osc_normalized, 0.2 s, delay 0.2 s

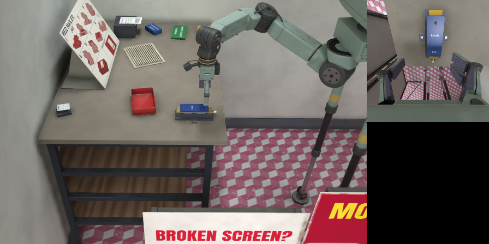R 751 9 123, 0 1 -100, -14 -99 -1, 102. Base. Camera 1027 1230 1034, -12 -76 -64, -99 14 1

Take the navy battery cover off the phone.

[0.001, -0.002, -0.004, 0.000, 0.000, 0.000, -0.70, 0.000, 0.000, 0.000]
